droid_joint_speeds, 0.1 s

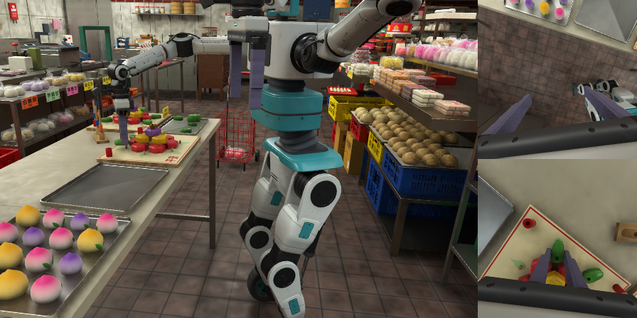R joints 90 28 -111 60 -79 72 25, 589 -247 49, 0 0 -100, 9 -100 0, 30. L joints 9 117 8 114 122 -94 25, 326 407 323, 0 0 -100, 0 -100 0, 128. Torso joints 379. Base. Camera 582 1174 467, -29 -90 -34, -95 30 2

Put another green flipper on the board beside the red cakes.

[-0.06, -0.02, 0.00, -0.05, -0.01, -0.05, -0.02, 0.77, 0.00, 0.00, 0.00, 0.00, 0.00, 0.00, 0.00, 0.00, 0.000, 0.000, 0.000, 0.00]
